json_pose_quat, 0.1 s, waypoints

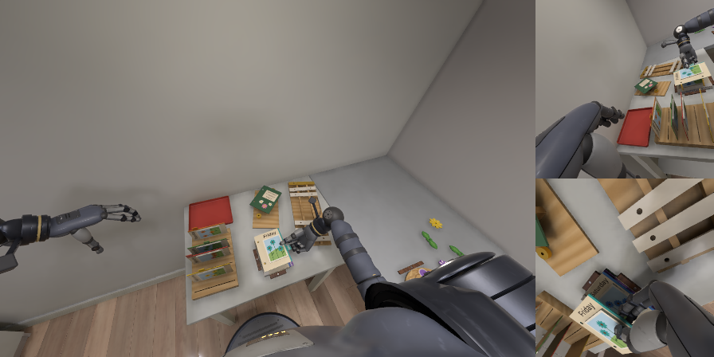R 378 -171 78, -1 99 -15, 1 -15 -99, 0, tips 16 38 124, 23 54 125, 5 53 125, -10 43 56, -22 42 51. L 484 314 281, 0 -24 -97, -51 84 -21, 96, tips 15 12 123, 21 -106 124, 4 -106 125, -13 -107 122, -28 -104 102. Base. Camera 125 -25 771, 64 -21 -74, -31 -95 0
{"right": {"position": [0.378, -0.171, 0.078], "rotation": [0.653, -0.758, -0.006, 0.003], "gripper": 0.000, "thumb": [0.016, 0.038, 0.124], "index": [0.023, 0.054, 0.125], "middle": [0.005, 0.053, 0.125], "ring": [-0.010, 0.043, 0.056], "little": [-0.022, 0.042, 0.051]}, "left": {"position": [0.484, 0.314, 0.281], "rotation": [0.032, 0.260, -0.958, 0.119], "gripper": 0.096, "thumb": [0.015, 0.012, 0.123], "index": [0.021, -0.106, 0.124], "middle": [0.004, -0.106, 0.125], "ring": [-0.013, -0.107, 0.122], "little": [-0.028, -0.104, 0.102]}, "base": [0.000, 0.000, 0.000]}

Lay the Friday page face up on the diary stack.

{"right": {"position": [0.379, -0.172, 0.072], "rotation": [0.653, -0.757, -0.019, 0.002], "thumb": [0.017, 0.057, 0.116], "index": [0.021, 0.044, 0.121], "middle": [0.006, 0.045, 0.122], "ring": [-0.010, 0.042, 0.056], "little": [-0.021, 0.041, 0.051]}, "left": {"rotation": [0.029, 0.265, -0.956, 0.118]}, "base": [0.000, 0.000, 0.001]}
